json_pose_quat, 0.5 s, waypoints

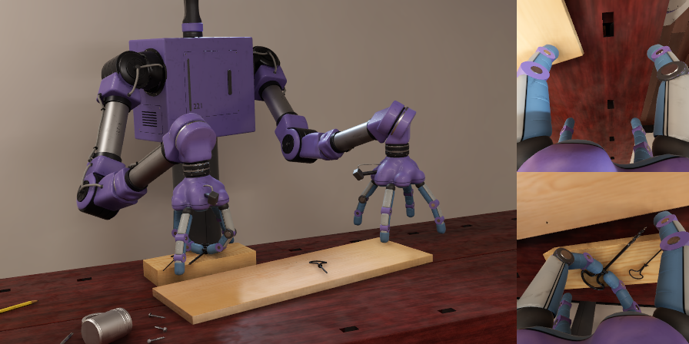R 532 -383 41, 7 3 -100, -92 -39 -7, 10, tips 0 -14 162, 119 0 175, 0 16 163, -119 0 175. L 697 119 39, -1 5 -100, -95 -31 0, 195, tips 0 110 179, 110 0 179, 0 -110 179, -110 0 179. Camera 1701 -1287 490, -73 67 -18, 68 73 -3
{"right": {"position": [0.532, -0.383, 0.041], "rotation": [0.031, -0.835, 0.549, -0.020], "gripper": 0.010, "thumb": [0.000, -0.014, 0.162], "index": [0.119, 0.000, 0.175], "middle": [0.000, 0.016, 0.163], "ring": [-0.119, 0.000, 0.175]}, "left": {"position": [0.697, 0.119, 0.039], "rotation": [0.017, -0.811, 0.585, 0.021], "gripper": 0.195, "thumb": [0.000, 0.110, 0.179], "index": [0.110, 0.000, 0.179], "middle": [0.000, -0.110, 0.179], "ring": [-0.110, 0.000, 0.179]}}

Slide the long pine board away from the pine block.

{"right": {"position": [0.551, -0.375, 0.084], "rotation": [0.065, -0.796, 0.600, -0.048], "gripper": 0.092, "thumb": [0.000, -0.061, 0.179], "index": [0.142, 0.000, 0.161], "middle": [0.000, 0.062, 0.179], "ring": [-0.142, 0.000, 0.161]}, "left": {"position": [0.695, 0.121, 0.034], "rotation": [0.026, -0.811, 0.584, 0.037], "index": [0.103, 0.000, 0.182]}}
